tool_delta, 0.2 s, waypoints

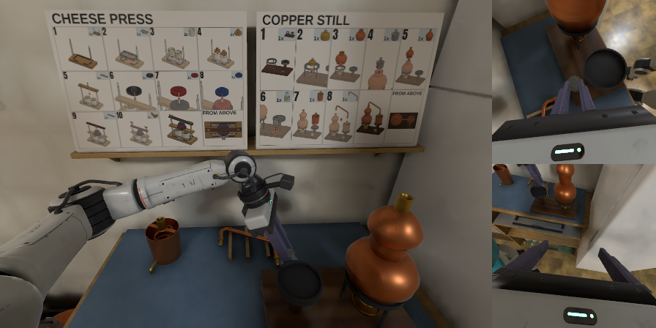R 405 257 -90, -6 73 68, 100 0 9, 128. L 101 443 399, 44 89 -9, -21 1 -98, 21. Base. Head 37 26. Camera 1388, 0 44 90, 100 0 0

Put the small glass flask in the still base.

R500500500 L499503503500500500479 B500500500
